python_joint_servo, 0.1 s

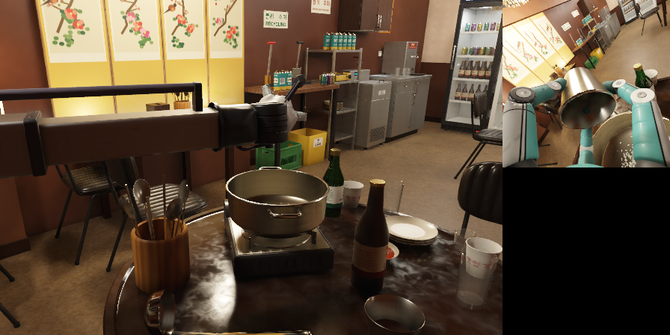R joints -70 220 239 84 -58 67, 201 1040 356, -61 78 -9, 40 21 -89, 54, tips 0 -39 146, 27 18 145, -28 17 145. Torso joints 645. Camera 821 360 513, -69 66 -31, 69 73 0
arm.servo_j([-1.228, 0.220, 0.239, 1.459, -1.008, 1.170])
arm.gripper.move(0.054)
arm.move_thumb(0.000, -0.039, 0.146)
arm.move_index(0.027, 0.018, 0.145)
arm.move_middle(-0.028, 0.017, 0.145)
torso.move(0.645)

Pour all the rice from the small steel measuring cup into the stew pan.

arm.servo_j([-1.240, 0.215, 0.235, 1.338, -0.953, 1.109])
arm.gripper.move(0.039)
arm.move_thumb(0.000, -0.007, 0.133)
arm.move_index(-0.005, -0.003, 0.126)
arm.move_middle(0.005, -0.003, 0.125)
